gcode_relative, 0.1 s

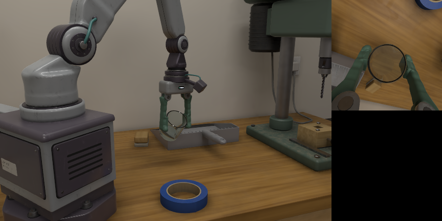R 327 -73 1026, -6 -1 -100, -92 38 5, 60. Camera -352 -541 1275, 78 58 -25, 59 -81 -1

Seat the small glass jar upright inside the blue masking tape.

G91 G1 X-13.3 Y-11.5 Z0.2 A-2.8 B0.8 C-0.6 S50.1
